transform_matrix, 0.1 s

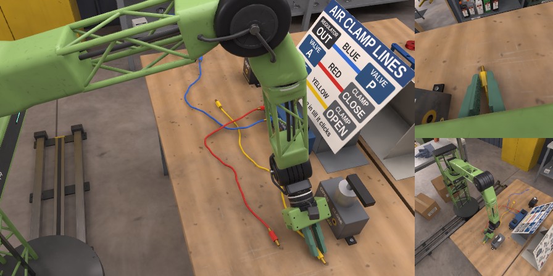R 918 -241 9, 20 -76 -62, -97 -25 0, 14. Base. Camera 567 -602 886, 10 68 -73, 99 -15 0
matrix: 0.158 -0.968 0.197 0.918 -0.600 -0.253 -0.759 -0.241 0.784 0.001 -0.621 0.009; gripper: 0.014
base: 0.000 0.000 0.000

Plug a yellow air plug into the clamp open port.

matrix: 0.160 -0.966 0.201 0.918 -0.599 -0.257 -0.758 -0.241 0.784 0.001 -0.621 0.012; gripper: 0.000
